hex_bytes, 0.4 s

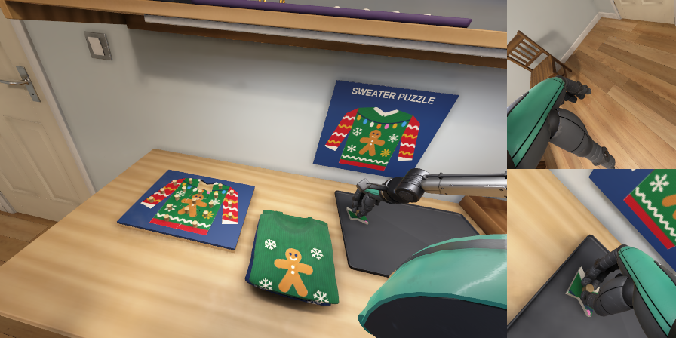R 381 465 488, 0 100 1, 3 -1 100, 6, tips 15 36 124, 23 56 125, 7 57 125, -10 41 65, -22 39 59. L -563 329 -186, 0 100 1, 85 0 -53, 96, tips 15 12 123, 21 -106 124, 4 -106 125, -13 -107 122, -28 -104 102. Base. Head -34 27. Camera 495, 5 56 83, 100 -8 0

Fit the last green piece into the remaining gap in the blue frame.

97584053A800800800FFF8008008008008008008008008008008007F380C8017EE800800800800800800000800800800800800800800800800800800800800800800800800800800800
